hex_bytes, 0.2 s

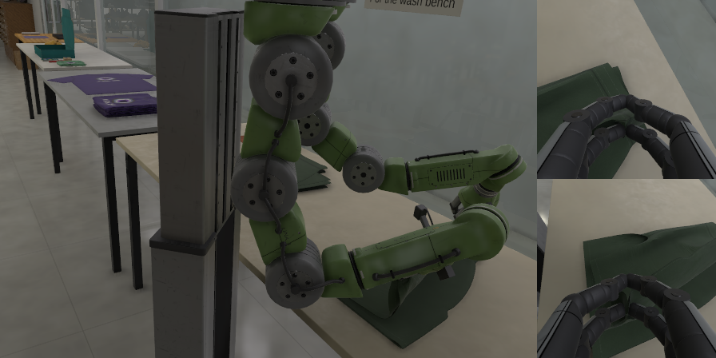R 319 515 835, -17 70 69, 92 -14 37, 0, tips 18 -4 146, 18 5 147, -18 8 145, -18 -8 145. L 562 534 1123, 6 81 58, 97 -18 14, 0, tips 18 4 147, 18 -5 147, -18 -8 145, -18 7 144. Base. Camera 1459, 2 38 93, 100 -6 0

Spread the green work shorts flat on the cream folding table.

7697F382583281D81BFFF80080080080080080080080080080080080077F81382983085482FFFF800800800800800800800800800800800800800800800
